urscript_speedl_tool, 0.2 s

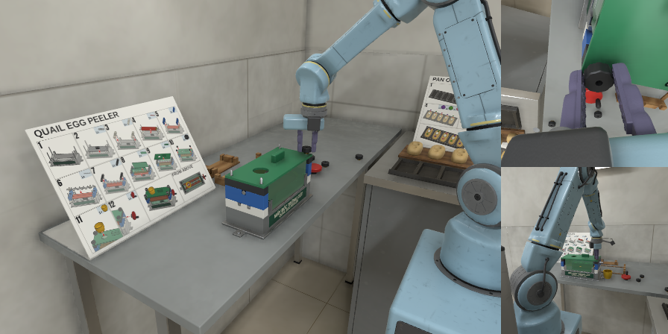R 164 321 922, 0 100 1, -99 0 11, 25. Base. Camera 474, 0 38 93, 100 0 0

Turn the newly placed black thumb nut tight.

speedl(in_tool([0.023, 0.007, -0.005, -0.02, 0.01, 2.01]), a=5)
rq_move(255)
set_base([0.000, 0.000, 0.00])
